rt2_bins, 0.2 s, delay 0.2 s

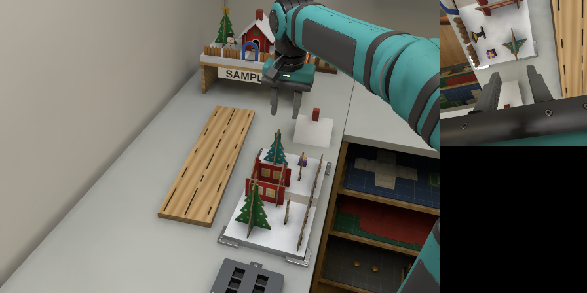R 508 -198 982, 0 0 -100, 87 50 0, 40. Camera -29 444 1497, 62 -51 -60, -64 -77 -1

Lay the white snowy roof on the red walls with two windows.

0 134 93 123 127 127 131 161
